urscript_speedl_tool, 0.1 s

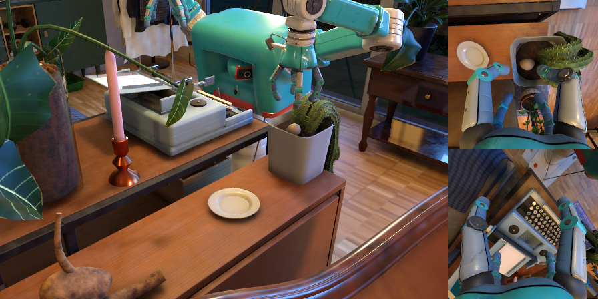R -162 255 1247, 0 100 0, 70 0 -72, 126, tips 0 -73 123, 72 0 123, 0 72 123, -72 0 123. L 171 357 913, 1 100 2, 5 -2 100, 62, tips 0 38 123, 38 0 123, 0 -38 123, -38 0 123. Camera 576, 1 48 88, 100 -1 0

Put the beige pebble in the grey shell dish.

speedl(in_tool([0.000, 0.000, 0.000, 0.00, 0.00, 0.00]), a=5) # right
rq_move(0) # right
set_thumb([0.000, 0.000, 0.000]) # right
set_index([0.000, 0.000, 0.000]) # right
set_middle([0.000, 0.000, 0.000]) # right
set_ring([0.000, 0.000, 0.000]) # right
speedl(in_tool([0.000, 0.000, 0.000, 0.00, 0.00, 0.00]), a=5) # left
rq_move(130) # left
set_thumb([0.000, 0.000, 0.000]) # left
set_index([0.000, 0.000, 0.000]) # left
set_middle([0.000, 0.000, 0.000]) # left
set_ring([0.000, 0.000, 0.000]) # left
